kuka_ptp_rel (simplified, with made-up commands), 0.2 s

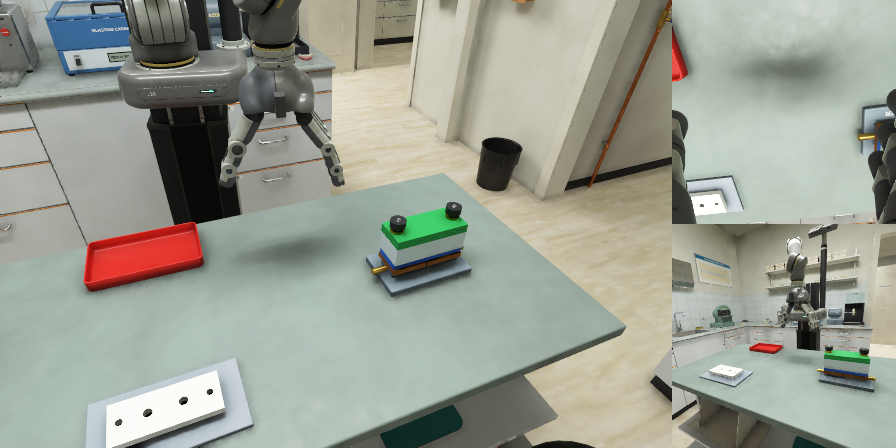R joints -12 26 16 103 -25 61 -74, 545 227 187, 0 0 -100, 0 100 0, 152, tips 0 -92 176, 30 90 178, 0 90 178, -30 90 178. Torso joints 838. Base. Camera 1175 188 545, -78 17 -60, 20 98 2

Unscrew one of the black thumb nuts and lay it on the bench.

; hold
